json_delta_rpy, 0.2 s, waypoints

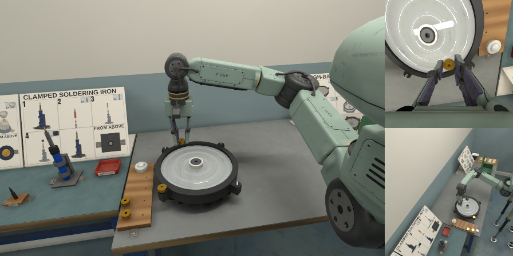R 637 292 142, 0 0 -100, 21 98 0, 24. Base. Camera 51 324 493, 88 -11 -47, -14 -99 -4

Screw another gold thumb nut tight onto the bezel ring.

{"arm": {"position": {"x": 14.2, "y": -62.9, "z": 0.0}, "rotation": {"roll": -0.5, "pitch": 0.1, "yaw": 24.0}, "grip": 0.12}}
